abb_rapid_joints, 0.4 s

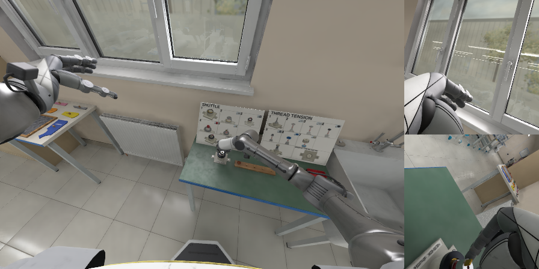R joints 36 33 -48 90 64 -50 -54, 656 -93 860, 34 3 -94, -1 100 3, 10, tips 15 30 135, 18 64 136, 7 48 67, -12 47 60. L joints -57 105 83 144 -140 60 -44, 495 306 1395, 77 -44 -47, -63 -66 -41, 104, tips 9 10 133, 25 -112 135, 6 -113 135, -11 -113 131. Torso joints 857. Base. Camera 135 6 1556, 69 4 -72, 5 -100 0
T_ROB_R: MoveAbsJ [35.6,32.6,-47.9,90.1,63.6,-50.2,-53.7], vmax, fine, tool0;
T_ROB_R: g_MoveTo 10.5;
T_ROB_R: Set_thumb [15.1,29.6,134.6];
T_ROB_R: Set_index [17.5,64.1,135.8];
T_ROB_R: Set_middle [6.7,48.4,67.3];
T_ROB_R: Set_ring [-11.6,46.6,59.9];
T_ROB_L: MoveAbsJ [-57.3,105.3,83.4,144.2,-140.0,60.0,-44.0], vmax, fine, tool0;
T_ROB_L: g_MoveTo 103.7;
T_ROB_L: Set_thumb [8.8,9.9,133.1];
T_ROB_L: Set_index [24.9,-112.5,134.8];
T_ROB_L: Set_middle [6.5,-112.5,135.3];
T_ROB_L: Set_ring [-11.4,-113.2,131.3];
Set_torso [856.7];
Set_base [0.0,0.0,0.0];

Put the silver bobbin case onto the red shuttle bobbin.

T_ROB_R: MoveAbsJ [35.2,31.9,-48.2,89.1,63.0,-49.3,-54.2], vmax, fine, tool0;
T_ROB_R: g_MoveTo 0.0;
T_ROB_R: Set_thumb [16.1,39.5,132.0];
T_ROB_R: Set_index [18.8,54.4,132.9];
T_ROB_R: Set_middle [6.7,48.4,67.1];
T_ROB_R: Set_ring [-11.6,46.6,59.8];
